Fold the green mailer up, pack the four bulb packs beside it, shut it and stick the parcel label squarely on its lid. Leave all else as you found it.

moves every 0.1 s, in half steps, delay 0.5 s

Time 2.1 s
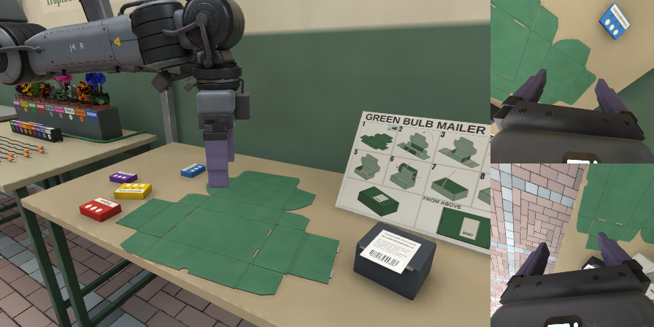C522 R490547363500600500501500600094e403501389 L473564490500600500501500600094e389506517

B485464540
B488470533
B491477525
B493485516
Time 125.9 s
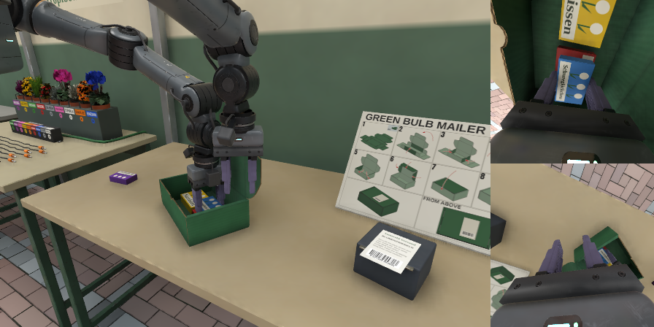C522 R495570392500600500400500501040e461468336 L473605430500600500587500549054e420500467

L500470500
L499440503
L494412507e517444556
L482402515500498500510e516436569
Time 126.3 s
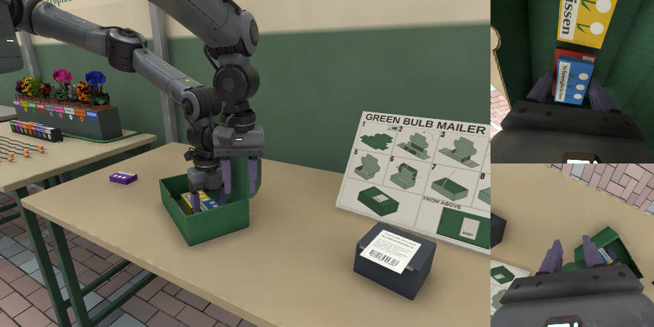C522 R495570392500600500400500501040e461468336 L473606430500600500587500549068e420501467

L453428540500492500500e500460601
L423464566501484502500e482482625
L404490580501480502500e474482622
L403500581499480503500e464484617
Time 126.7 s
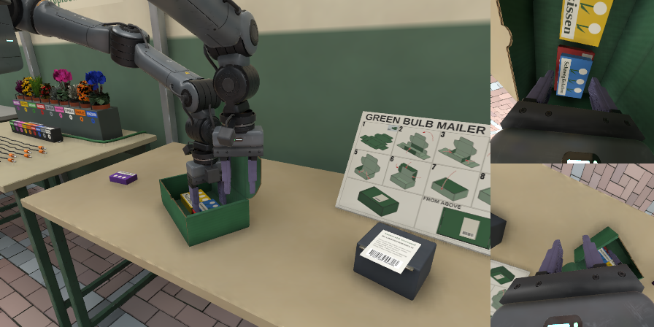C522 R495570392500600500400500501040e461468336 L473599430500600500587500549068e421497472

L403502581499482503500e455496610
L401502581501482502500e447502602
L402504579501480502500e441504596
L404504578500480500500e433504593
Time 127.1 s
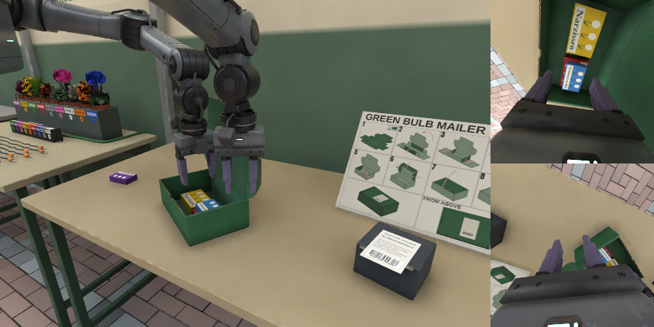C522 R495570392500600500400500501040e461468336 L463583439501600500584499554078e422488493

L404506580500482500500e426502587
L404512580499482503500e420500580
L406522577499480503500
L407530577501480502500
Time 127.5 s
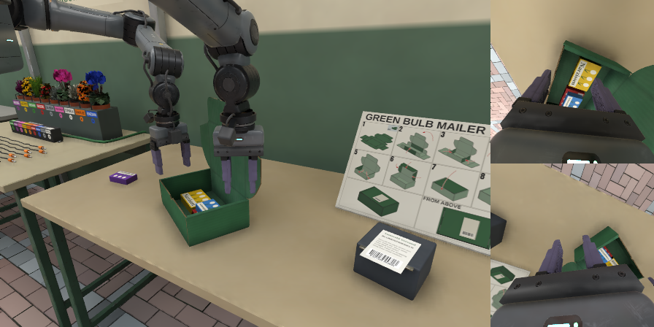C522 R495570392500600500400500501040e461468336 L442583457501600500575499566078e412486517

L409534576500482500500
L411536575500482500500
L410536573500482500500
L417532569500482500500
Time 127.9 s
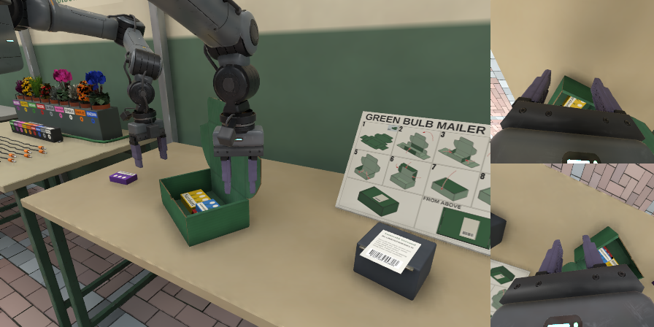C522 R495570392500600500400500501040e461468336 L421584474501600500565500576078e396486537

L430526557500486500500
L450520543500490500500
L475512523
L492504507500498500500
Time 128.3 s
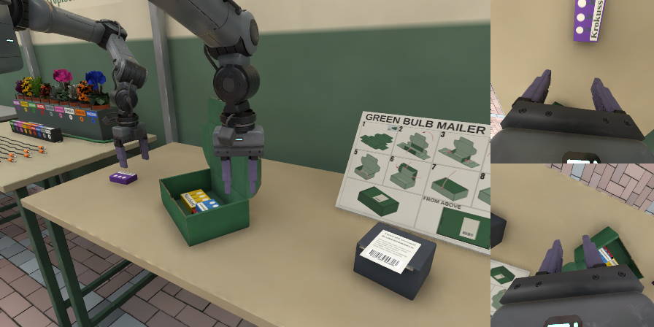C522 R495570392500600500400500501040e461468336 L400592491500600500552500585078e372489551

hold
hold
L499520503
L498540505
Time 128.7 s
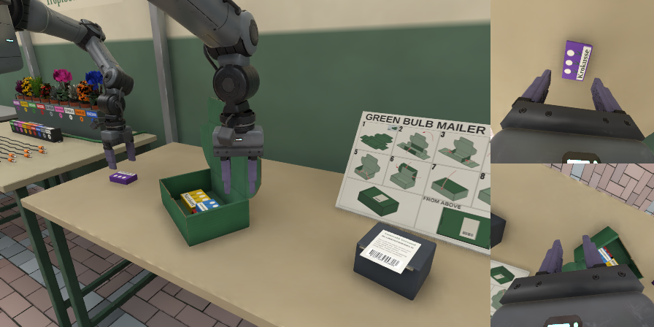C522 R495570392500600500400500501040e461468336 L385598504500600500543500590078e350488557

L495550504
L495552504
L493546505
L495534504
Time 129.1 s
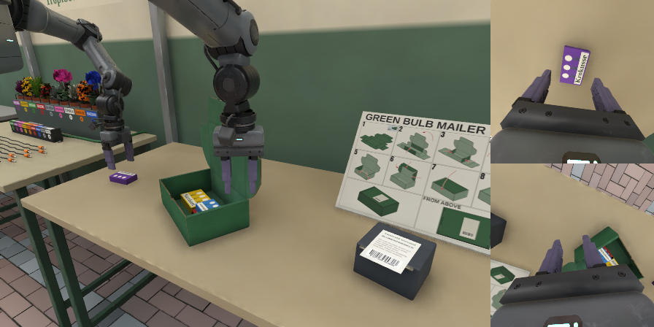C522 R495570392500600500400500501040e461468336 L384598505500600500542500591078e348487557

L499516503
L500504500
hold
L500500500500500500474
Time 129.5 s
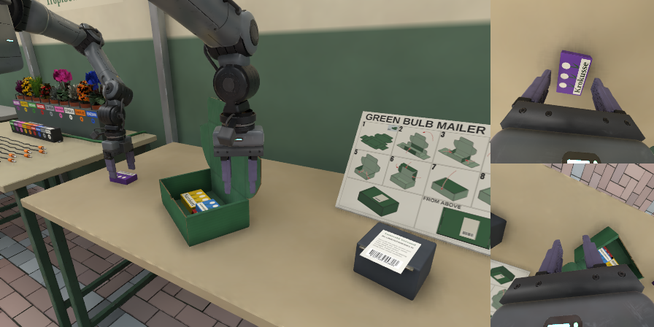C522 R495570392500600500400500501040e461468336 L383608506500600500542500591078e350492556

hold
hold
hold
hold
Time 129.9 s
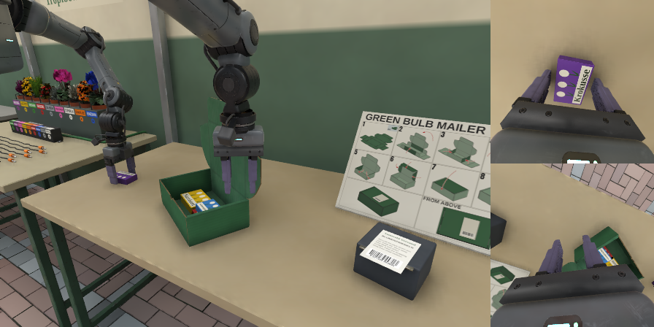C522 R495570392500600500400500501040e461468336 L382613507500600500542500591078e351494556

hold
L500488500
L500468500
L500444500
L500422500e482460509
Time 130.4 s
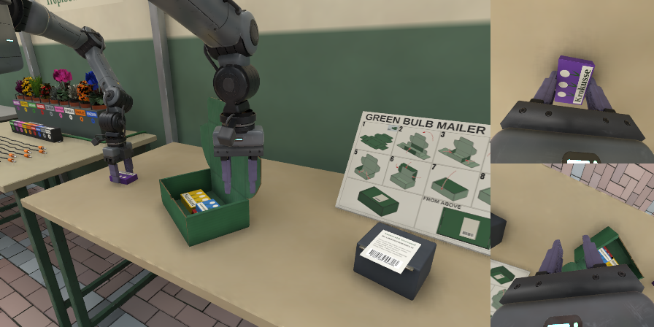C522 R495570392500600500400500501040e461468336 L382613507500600500542500591054e351494556

L501412502
L501414502
L497436499
L499472498
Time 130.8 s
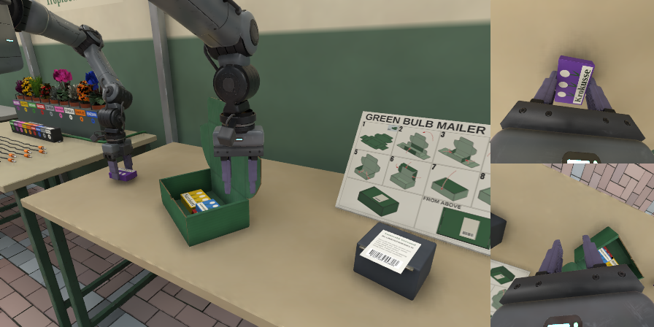C522 R495570392500600500400500501040e461468336 L382608506500600500542500591054e349492556

L500496500
hold
L500500500
L517498489500504500500
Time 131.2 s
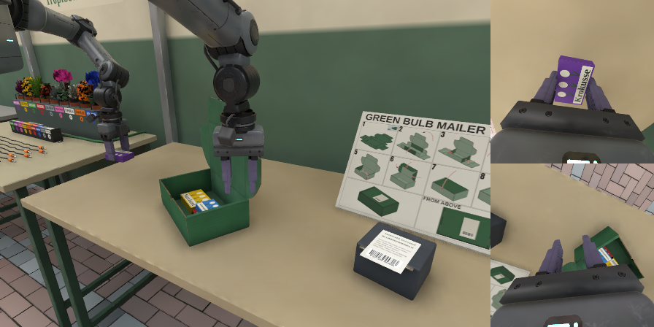C522 R495570392500600500400500501040e461468336 L382590507501600500542500591054e343484558

L548494469500512500500
L579492448500518500500
L597490435500522500500
L604490430500524500500e641508454
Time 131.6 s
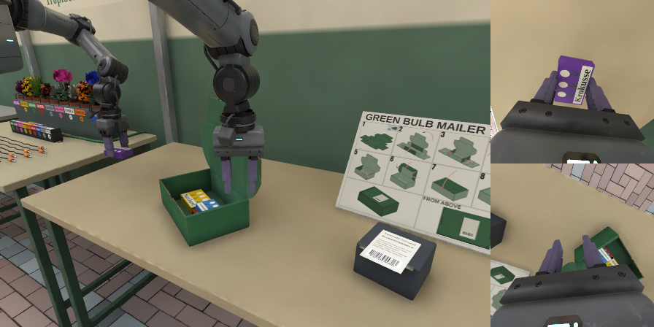C522 R495570392500600500400500501040e461468336 L382588507500600500542500591054e342483558

L605490429500524500500
L605488429500526500500
L605488427500526500500
L607492428500524500500
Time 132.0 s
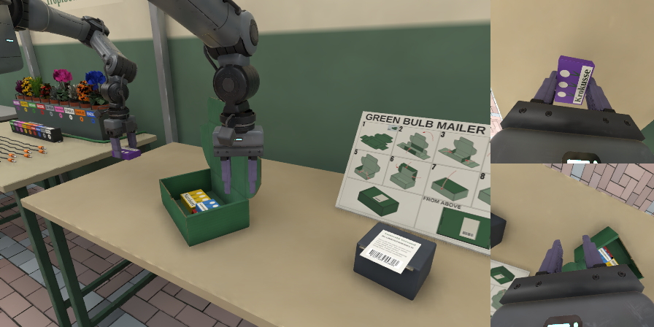C522 R495570392500600500400500501040e461468336 L395587498500600500551500586054e356485557

L607496428500524500500e591494420
L607498428499526498500
L605498429499526498500
L600510431500522500500
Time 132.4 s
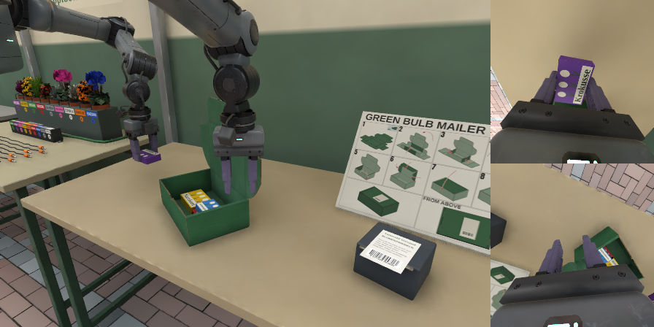C522 R495570392500600499400500501040e461468336 L418584483500600500567500574054e385487545

L593532436502520499500
L566558455501514497500
L529584480499506498500e512542448
L504590500e502544467
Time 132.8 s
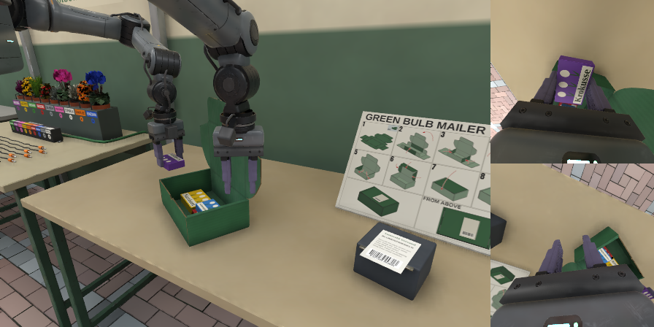C522 R495570392500600499400500501040e461468336 L442584467500600500580500560054e405486527

L498570505
L499542503499500498514
hold
L499504503
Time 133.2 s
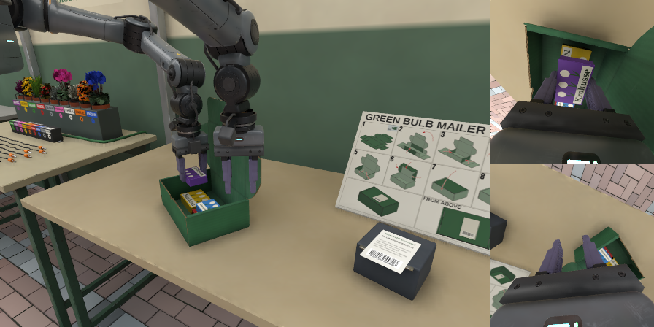C522 R496570391500600499400500501040e461468336 L459593454500600500587500549054e417490506

hold
hold
hold
L501490502
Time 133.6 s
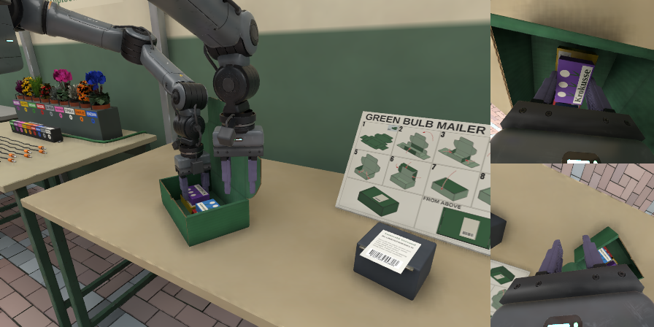C522 R495570392500600500400500501040e461468336 L459606454500600499587500549054e417498501

L500474500
L500454500
L500438500
L502434499
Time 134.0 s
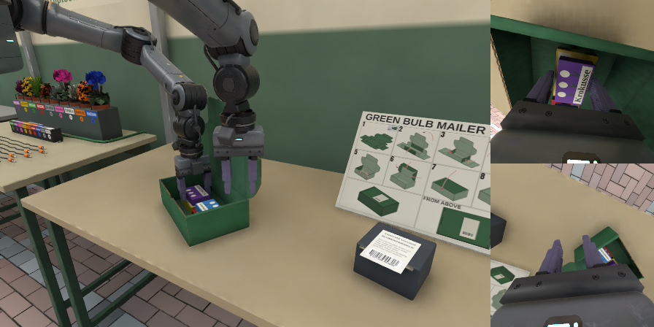C522 R495570392500600500400500501040e461468336 L459606455500600499587500549068e416498501

L501440502
L500456500501500502500
L500480500
hold
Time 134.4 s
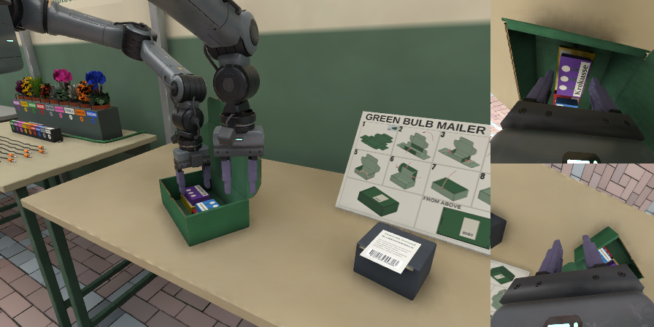C522 R495570392500600500400500501040e461468336 L459598455501600499587500549068e417495504

hold
hold
R500496500 L500498500
R500486500e499488498 L500488500e502482499
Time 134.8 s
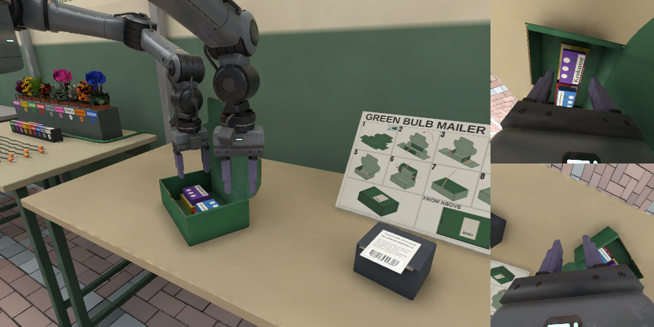C522 R495570392500600500400500501040e461468336 L459587455500600500587500549068e417488507

R500472500e499474498 L500472500e502468499
R503460501e499464498 L502458499e500460500
R502450499e499456498 L500452500e499456503
R499456498e499456498 L500456500e500458500
R498460501e500458500 L500458500e500460500
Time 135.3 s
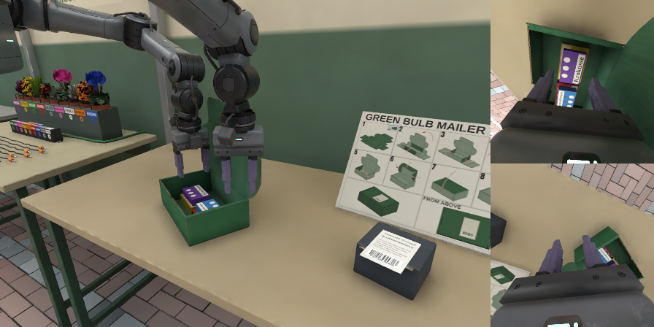C522 R495570392500600500400500501040e461468336 L459587455500600500587500549068e417488507

R498460501e500460500 L497460499e500460500
R500460500e500460500 L500460500e500460500
R500462500e500462500 L500462500e500460500
R500462500e500462500 L500464500e500462500
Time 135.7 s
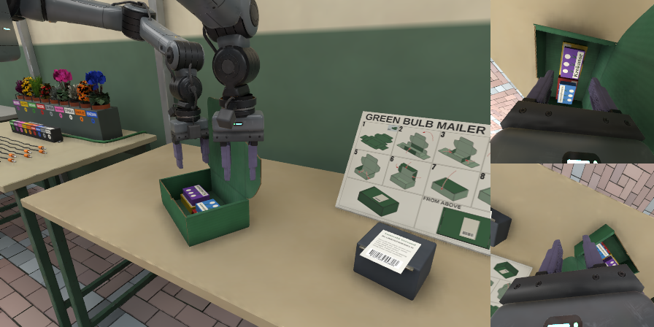C522 R495561392500600500400500501040e460460336 L459578455500600500587500549068e417479507

R500464500e500464500 L500466500e500464500
R500468500e500466500 L500468500e500466500
R500468500e500468500 L500466500e500468500
R500466500e500466500 L500466500e500468500
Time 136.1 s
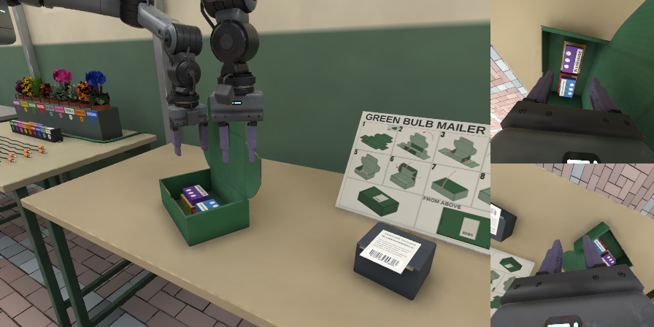C522 R495552392500600500400500501040e460451336 L459569455500600500587500549068e417470507

R502472499e501470502 L500472500e499470498
R500484500e501476504 L500484500e499476496
hold
hold
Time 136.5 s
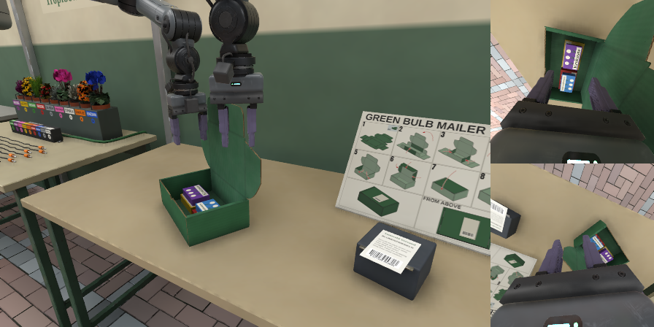C522 R495544392500600500400500501040e460443336 L459561455500600500587500549068e417462507

hold
hold
hold
R505506513500492500500 L492494523500500500472
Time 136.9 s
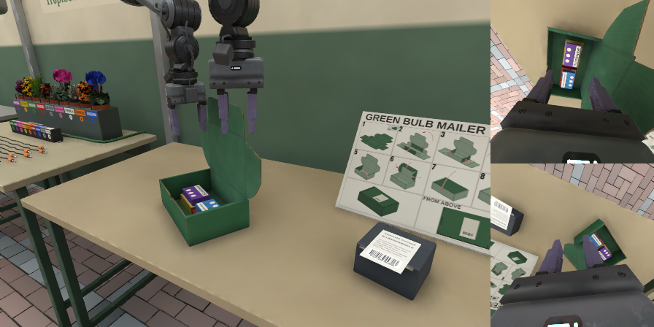C522 R495538392500600500400500501040e461436336 L459555455500600500587500549068e417456507

R513514527500482500500 L483490550
R517522543502476499500 L475486574
R521524548501472497500 L472484584
R521528554499466498500 L472484593502502499500
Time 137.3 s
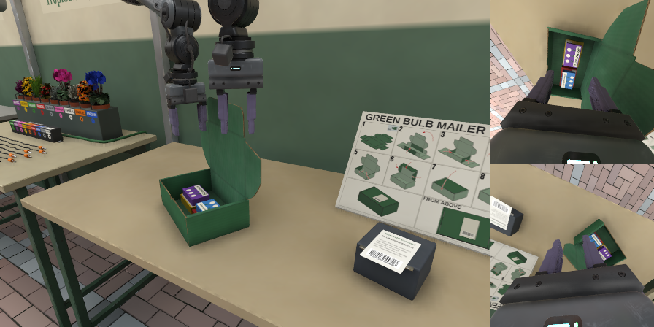C522 R495538392500600500400500501040e461436336 L459555455500600500587500549068e417456506

R522530558500464500500 L480484598e457474566
R523528553502466499500 L514492585
R520524546502472499500 L548498563
R518518536499478498500 L556502540
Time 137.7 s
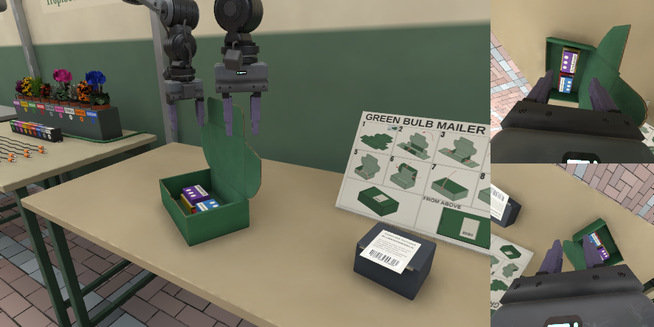C522 R498541397500600500401500489040e462438342 L456553464500600500587500549068e413454516

R513516529499482498500 L547504527
R506510515500490500500 L527504513
R501502504 L510500503
hold
